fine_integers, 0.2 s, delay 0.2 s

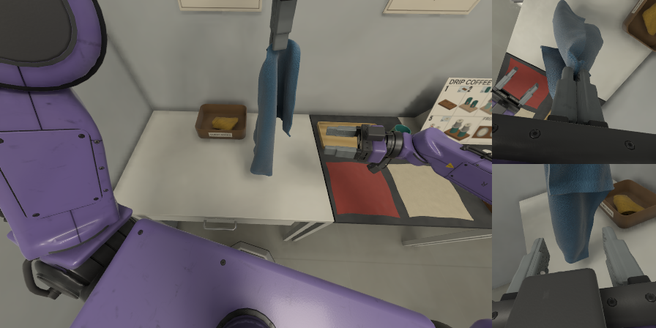R 483 -122 1108, 3 97 -25, 100 -4 0, 64. L 496 69 1329, 0 0 -100, 82 57 0, 5. Base. Head 17 58. Camera 116 20 1474, 51 15 -85, 29 -96 0
48339,-12199,110754,-14190,-13728,-11053,6444,49619,6894,132853,-14586,-27787,0,497,0,0,0,2963,10129

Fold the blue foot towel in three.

48334,-12197,110758,-14189,-13727,-11054,6444,49609,6898,132869,-14555,-27804,3,0,3,-3,-1,2945,10128
